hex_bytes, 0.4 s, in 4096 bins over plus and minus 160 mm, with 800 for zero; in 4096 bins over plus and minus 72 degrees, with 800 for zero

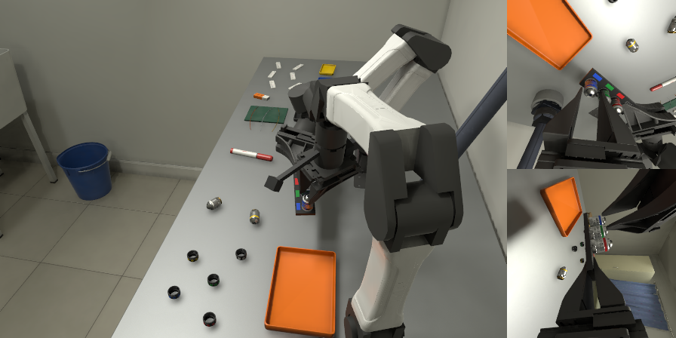R 95 554 748, -44 23 -87, -2 -97 -25, 7. L 92 534 639, 3 97 25, -46 -21 87, 31. Camera 687, -2 59 81, 100 3 0

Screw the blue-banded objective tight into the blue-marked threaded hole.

800800800800800800FFF7ED7E37FB7F77FC2A295A
